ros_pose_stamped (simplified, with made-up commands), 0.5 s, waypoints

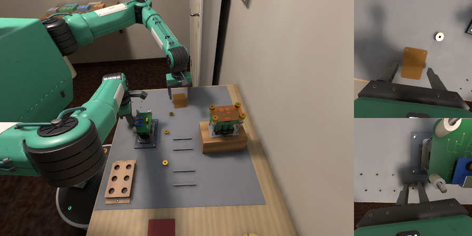R 341 141 19, -1 1 -100, 44 -90 -1, 25. L 530 325 36, -2 0 -100, -94 -34 2, 80. Base. Camera 707 -286 592, -21 63 -75, 97 24 -7
right_pose: {position: {x: 0.3413, y: 0.1408, z: 0.0194}, orientation: {x: -0.974, y: -0.228, z: 0.002, w: 0.003}}
right_gripper: {position: 0.0245}
left_pose: {position: {x: 0.5304, y: 0.3253, z: 0.0356}, orientation: {x: 0.818, y: -0.575, z: -0.008, w: 0.004}}
left_gripper: {position: 0.0801}
base: {forward: 0.0000, left: 0.0000, turn_left: 0.000}

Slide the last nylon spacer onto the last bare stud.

right_pose: {position: {x: 0.3409, y: 0.1407, z: 0.0189}, orientation: {x: -0.974, y: -0.227, z: 0.001, w: 0.001}}
right_gripper: {position: 0.0000}
left_pose: {position: {x: 0.5303, y: 0.3256, z: 0.0355}, orientation: {x: 0.818, y: -0.575, z: -0.008, w: 0.004}}
